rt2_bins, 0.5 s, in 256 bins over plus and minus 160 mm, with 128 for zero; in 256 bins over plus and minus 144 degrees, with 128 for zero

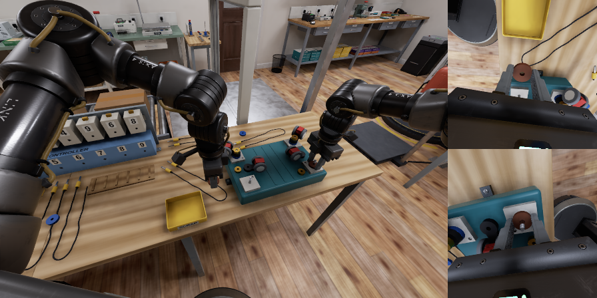R 627 -262 86, 0 0 -100, -89 -46 0, 32. L 444 98 153, 1 0 -100, 95 32 1, 32. Base. Camera 131 13 603, 70 11 -70, 16 -99 0

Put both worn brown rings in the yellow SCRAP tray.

0 128 128 128 128 128 128 255 92 197 98 128 128 133 201 128 128 128
